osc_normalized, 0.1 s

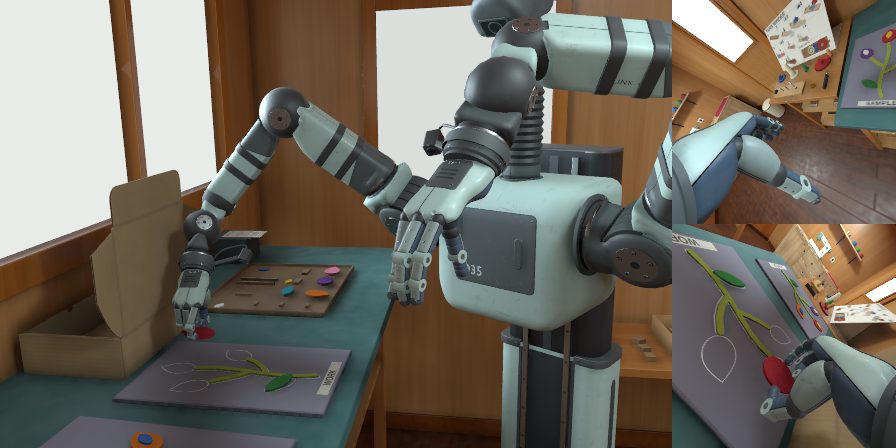R 428 -418 51, 1 1 -100, 77 64 1, 22, tips 14 15 91, 13 63 91, 6 37 56, -8 35 50. L 504 165 292, 0 0 -100, -100 0 0, 81, tips 13 10 103, 18 -89 104, 3 -89 105, -11 -90 102. Base. Camera 971 526 475, -67 -71 -21, -72 69 -3

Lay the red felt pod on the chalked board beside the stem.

[0.082, 0.015, -0.044, 0.001, 0.006, -0.011, 0.82, 0.000, 0.000, 0.000, 0.000, 0.000, 0.000, 0.000, 0.000, 0.000, 0.000, 0.000, 0.000, 0.000, 0.000, 0.000, 0.000, 0.000, 0.000, -1.00, 0.000, 0.000, 0.000, 0.000, 0.000, 0.000, 0.000, 0.000, 0.000, 0.000, 0.000, 0.000, 0.000, 0.000, 0.000]
